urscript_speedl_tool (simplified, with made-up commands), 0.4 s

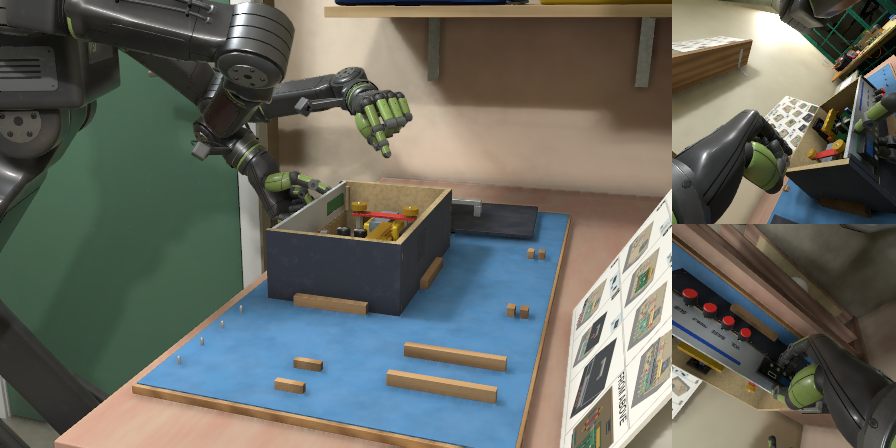R -22 309 1135, 93 1 -36, -2 100 -1, 22, tips 15 27 124, 24 64 125, 6 64 125, -10 43 56, -22 41 51. L 80 232 1171, 30 73 -61, -7 66 75, 0, tips 21 -44 81, 17 -48 125, 6 -44 75, -10 -40 66, -22 -39 60. Base. Camera 390, 0 29 96, 100 1 0

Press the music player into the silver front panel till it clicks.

right: speedl(in_tool([0.000, 0.000, 0.000, 0.00, 0.00, 0.00]), a=5)
right: rq_move(236)
right: set_thumb([0.004, 0.002, 0.000])
right: set_index([0.000, 0.000, 0.000])
right: set_middle([0.000, 0.000, 0.000])
right: set_ring([0.000, 0.000, 0.000])
right: set_little([0.000, 0.000, 0.000])
left: speedl(in_tool([0.128, 0.062, -0.028, 0.35, 0.17, 0.58]), a=5)
left: rq_move(255)
left: set_thumb([0.000, 0.000, 0.000])
left: set_index([0.000, 0.000, 0.000])
left: set_middle([0.000, 0.000, 0.000])
left: set_ring([0.000, 0.000, 0.000])
left: set_little([0.000, 0.000, 0.000])
set_base([0.000, 0.000, 0.000])
